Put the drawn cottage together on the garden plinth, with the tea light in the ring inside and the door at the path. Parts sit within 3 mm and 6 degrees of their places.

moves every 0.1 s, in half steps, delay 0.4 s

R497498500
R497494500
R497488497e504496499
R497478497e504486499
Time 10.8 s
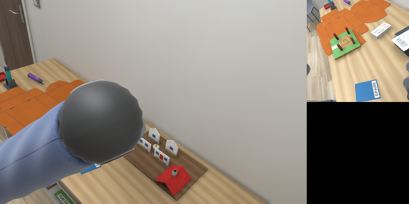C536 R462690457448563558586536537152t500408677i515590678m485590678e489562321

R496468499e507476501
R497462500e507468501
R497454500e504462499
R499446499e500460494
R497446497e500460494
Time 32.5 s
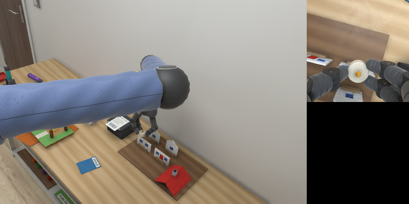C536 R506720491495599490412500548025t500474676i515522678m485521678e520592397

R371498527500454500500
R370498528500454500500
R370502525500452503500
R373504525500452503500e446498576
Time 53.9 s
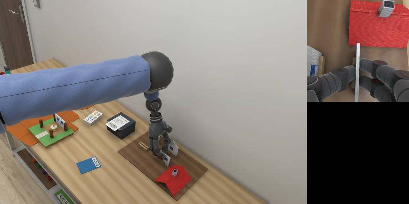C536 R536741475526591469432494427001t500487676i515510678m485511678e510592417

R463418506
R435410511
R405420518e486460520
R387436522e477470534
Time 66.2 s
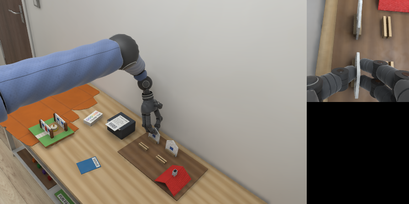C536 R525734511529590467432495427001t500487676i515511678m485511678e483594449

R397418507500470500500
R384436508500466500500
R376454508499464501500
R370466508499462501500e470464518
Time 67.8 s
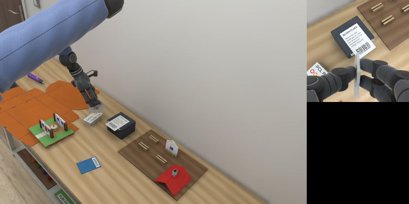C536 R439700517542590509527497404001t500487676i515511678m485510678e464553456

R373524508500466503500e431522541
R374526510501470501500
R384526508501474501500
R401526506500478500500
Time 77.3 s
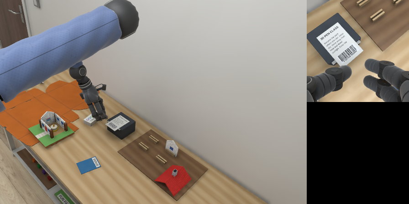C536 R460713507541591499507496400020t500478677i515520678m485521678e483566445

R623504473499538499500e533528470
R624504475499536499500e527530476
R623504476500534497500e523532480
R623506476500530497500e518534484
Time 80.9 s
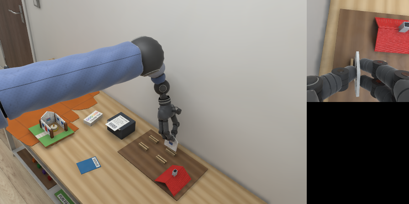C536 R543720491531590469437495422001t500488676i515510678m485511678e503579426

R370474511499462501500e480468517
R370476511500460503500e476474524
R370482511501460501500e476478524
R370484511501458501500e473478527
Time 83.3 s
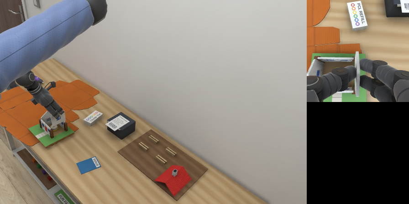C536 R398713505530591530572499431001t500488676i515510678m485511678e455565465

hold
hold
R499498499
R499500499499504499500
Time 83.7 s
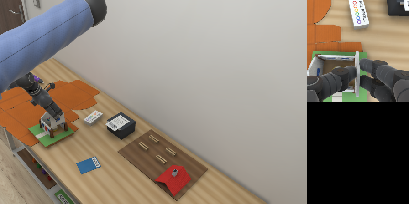C536 R398715505530591530573499431001t500488676i515510678m485511678e454566466

R499502499
R497504497
R497502497
R497502497
R497504500
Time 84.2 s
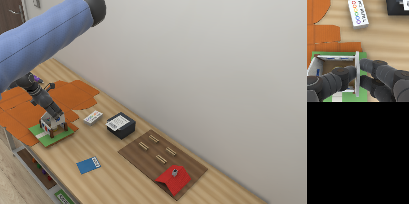C536 R398715505531591529571498430001t500488676i515510678m485511678e453566466

R497506500
R497506497
R497508497
R496510499
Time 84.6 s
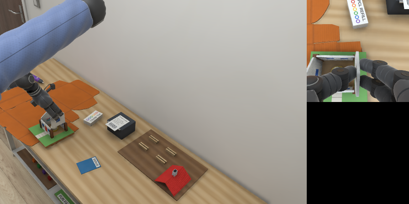C536 R398716505531591529571498430001t500488676i515510678m485511678e453567466

R496510499
R497506500i500495499m500493497
R499504499
hold
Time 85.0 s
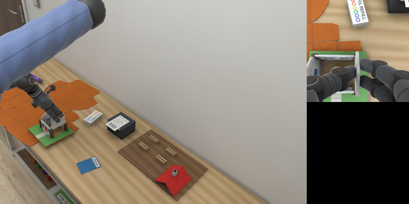C536 R398718505531591529571498430000t500488676i515510678m485511678e453569467

hold
R499498501
R499486501
R497466500e506472492
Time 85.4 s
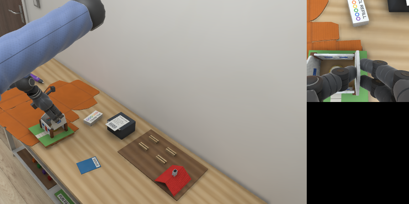C536 R398719505531591529571498430000t500488676i515510678m485512678e453570467

R499462499
R497476497
hold
hold
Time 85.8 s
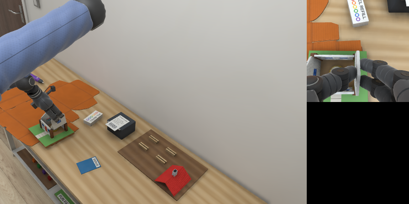C536 R398717505531591529571498430001t500488676i515511679m485511678e453568467

hold
hold
Ri500493497
R497496500494500503500
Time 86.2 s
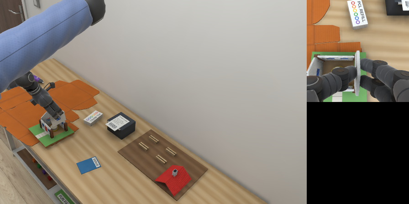C536 R398714505531591529571498430001t500488676i515511679m485511678e453565466

R500496503483496511500
R500496503482494513500
hold
R497498500497500503500
hold
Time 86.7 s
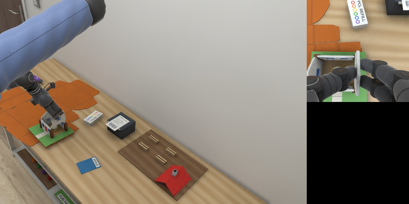C536 R398714505529592526572497430000t500488676i515511679m485511678e457565464

hold
hold
hold
hold
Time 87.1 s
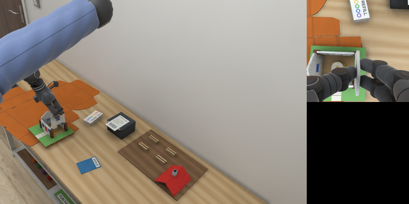C536 R398714505524595520573496432000t500488676i515511679m485511678e460566463

R499500496
R497502494
R496502496503502500500
R496502499
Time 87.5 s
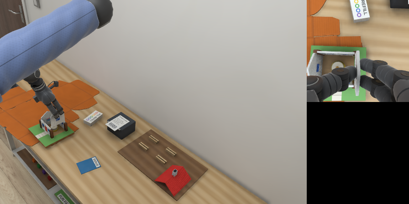C536 R398714505524595520573496432000t500488676i515511679m485511678e460566462

R497502500500500500500
R497502500
R499504499
R499508499
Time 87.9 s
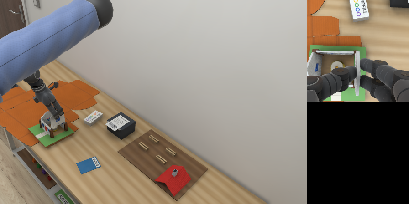C536 R398715505524595521573497432000t500488676i515511679m485511678e460566462

R497508500
R496508499
R496508499
R497508497
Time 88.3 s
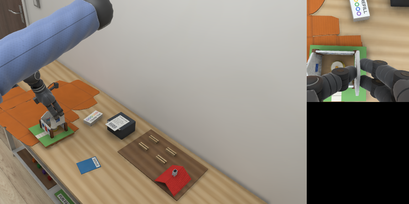C536 R398716505524595520573497431000t500488676i515511679m485511678e460567463

hold
hold
hold
hold
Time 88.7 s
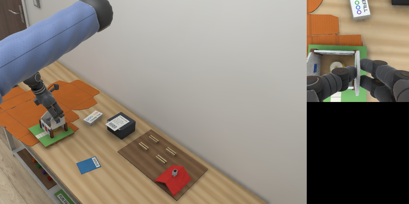C536 R398719505524595520573497432000t500488676i515511679m485511678e460570463

R497514500
R497530500
R496540499
R496540499
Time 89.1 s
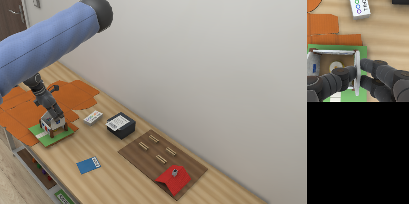C536 R398719505524595520573497432000t500488676i515511679m485511678e460570463

R497538497e506546503
R499530499t500504499i500494498m500495498e518556496
R499516499t500501499i500498499m500498499e521548493
R499504499t500499500i500501500m500501500
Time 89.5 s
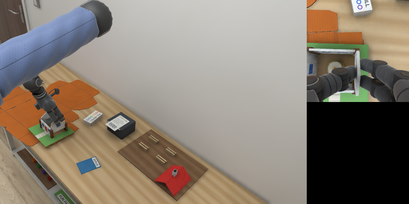C536 R397726505524595520573497432000t500488676i515511679m485511678e459574464

Rt500498500i500502500m500502500
Rt500497500i500504500m500504500
Rt500496500i500505500m500505500
hold
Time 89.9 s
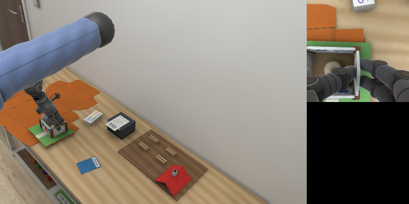C536 R397731505524595520573497431002t500487676i515511679m485511678e461584464

Ri500504500
hold
Ri500501499
hold
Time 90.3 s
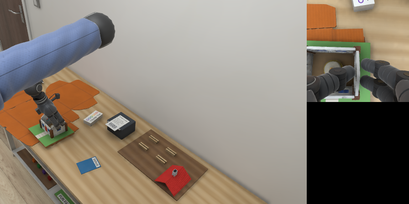C536 R397732505524595520573497432011t500483676i515515679m485516678e461584464

hold
R499468499
R506438494t500495500i500504500m500504500
R538424482t500490500i500509500m500510500
R575432468501500499500i500509500m500509500e576446441
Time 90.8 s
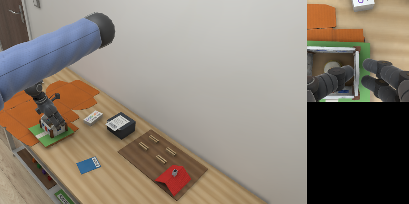C536 R397732505524595521573497432013t500482676i515517678m485517678e461584464

R603448456e593456424
R616468452501500499500e602474412
R620484451e605488404
R619490449501500499500e599492398
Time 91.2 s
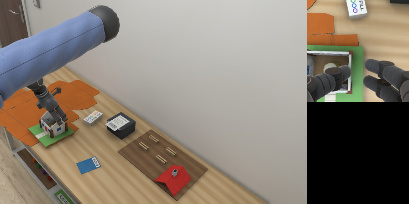C536 R406718502524595521573497432027t500474676i515524678m485524678e471574457

R617494451e598498391
R617496451501498499500e594502384
R619500449503498497500e588508379
R620502448e582516373
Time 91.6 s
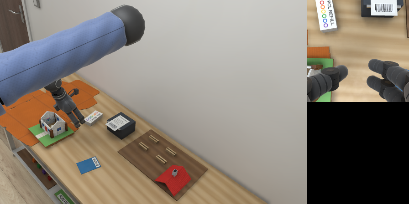C536 R431714492524594523573498432032t500472676i515527678m485526678e492569437

R620504448503500497500e577518367
R619506449e570520363
R619508449503500497500e561522360
R619506452504498499500e553526357
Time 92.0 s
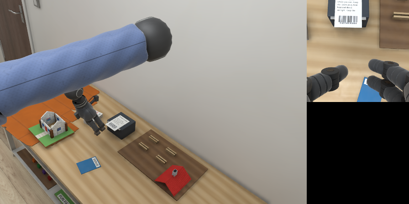C536 R454714483525594524574498433032t500472676i515527678m485526678e506569419

R617510451e545532356
R619510449504500499500e536534360
R619512449e527534360
R617512451503498497500e519536374
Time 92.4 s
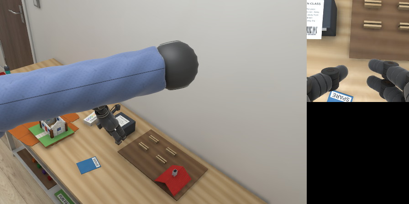C536 R480716472526593526574498433032t500472676i515527678m485526678e521572390

R616514452503498497500e513546377
R613514455e506556378
R616516449504500499500e503550393
R615518451
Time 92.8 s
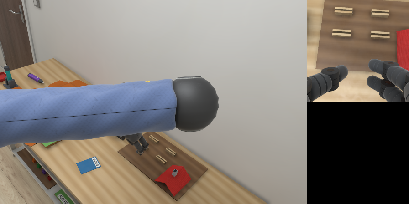C536 R507719462526593528574499433032t500472676i515527678m485526678e529578360

R606516456e496536425
R589518462
R562516472501500499500
R535510484
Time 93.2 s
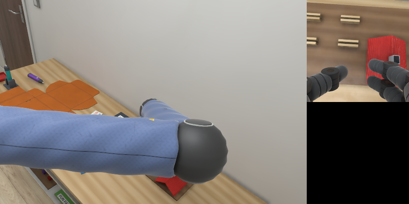C536 R532723452526592529575500434032t500472676i515527678m485526678e530588336

R514504492
hold
hold
hold
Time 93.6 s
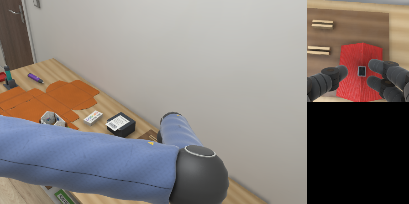C536 R549727446526592530575500434032t500472676i515527678m485526678e529593323

hold
hold
R496496501
hold
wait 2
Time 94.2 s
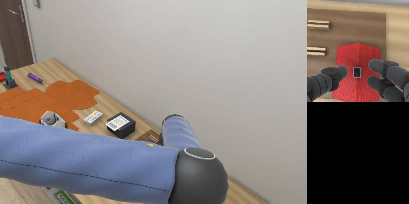C536 R550728445526592530575500434032t500472676i515527678m485526678e529594322

R497516497t500501500m500499500
R497538497t500504499i500497499m500497499
R497546497t500503500i500497500m500497500
R499538499501502499500i500499500m500498500
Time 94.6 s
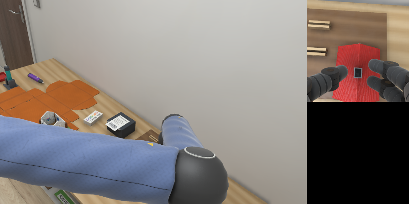C536 R550728445526592530575500434032t500472676i515527678m485526678e529593323

R497520497t500504499i500497499m500497499
Rt500501500i500499500m500499500
Rt500503499i500498499m500497499
Rt500499501i500501501m500501501
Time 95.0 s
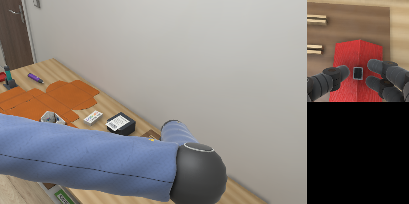C536 R550736445526592530575500434027t500475676i515524678m485524678e530594326

Rt500503500i500499500m500498500
Rt500503501i500497501m500497501
Rt500504500m500496500e499526493
Rt500504500i500496500m500496500e499526493
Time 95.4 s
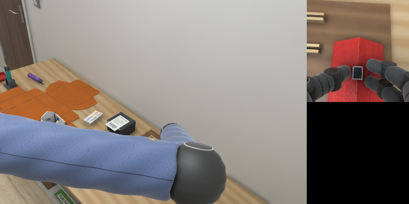C536 R550738445527591531575500433023t500477676i515523677m485522677e530595327

Rt500504500i500495500m500495500e499526493
Rt500504500i500495500m500495500e499526493
Rt500499500i500496500m500501500e499526493
Ri500495500m500501500
Rt500503499i500499499m500497499
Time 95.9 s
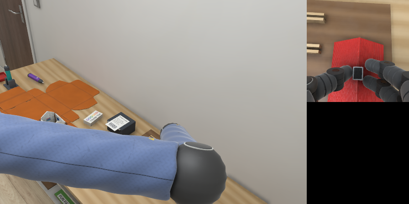C536 R550738445527591531575500433017t500481676i515520678m485519678e530595327

Rt500508498i500498499m500494499
Rt500507498i500499499m500495499e499526493
Rt500505499e499526493
Rt500505498i500497499e499526493
